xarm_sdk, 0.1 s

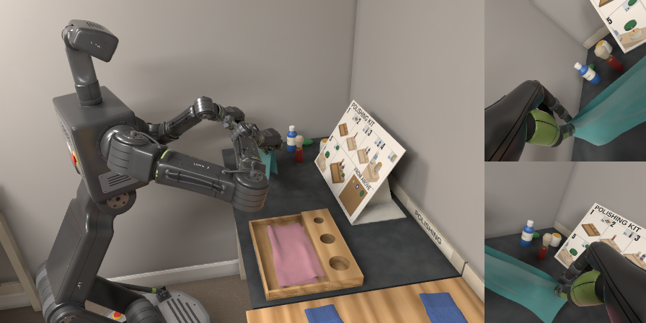R 557 -101 176, 27 32 -91, 96 3 29, 0, tips 16 37 126, 17 52 126, 7 44 68, -10 41 60, -22 40 55. L 553 98 177, 27 25 -93, -96 -4 -29, 0, tips 14 -38 125, 16 -54 126, 6 -44 67, -10 -42 59, -21 -41 54. Base. Camera -166 -1142 880, 44 74 -51, 84 -54 -7
right.set_servo_cartesian([556.8, -101.0, 175.6, 162.2, -17.1, 97.1])
right.set_gripper_position(0)
right.move_thumb(16.1, 37.1, 125.7)
right.move_index(16.7, 52.3, 125.7)
right.move_middle(6.6, 44.1, 67.9)
right.move_ring(-9.7, 41.4, 60.5)
right.move_little(-21.6, 40.4, 54.8)
left.set_servo_cartesian([553.0, 98.4, 177.3, -162.8, 13.3, -83.7])
left.set_gripper_position(0)
left.move_thumb(14.0, -38.1, 124.7)
left.move_index(16.3, -53.7, 125.7)
left.move_middle(6.5, -43.7, 67.1)
left.move_ring(-10.3, -41.7, 59.3)
left.move_little(-21.5, -40.5, 53.9)
base.move(0.0, 0.0, 0.0)

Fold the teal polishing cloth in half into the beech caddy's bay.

right.set_servo_cartesian([556.9, -98.6, 175.8, 162.2, -17.0, 97.0])
right.set_gripper_position(1)
right.move_thumb(15.1, 47.3, 122.7)
right.move_index(17.6, 46.3, 123.8)
right.move_middle(6.7, 44.1, 68.0)
right.move_ring(-9.8, 41.4, 60.7)
right.move_little(-21.3, 40.6, 54.0)
left.set_servo_cartesian([553.1, 100.9, 176.9, -162.8, 13.3, -83.8])
left.move_thumb(16.0, -43.5, 123.4)
left.move_index(16.8, -47.2, 123.8)
left.move_middle(6.5, -43.6, 67.5)
left.move_ring(-10.4, -41.8, 59.4)
left.move_little(-21.5, -40.6, 54.9)
base.move(0.0, -7.4, -1.8)
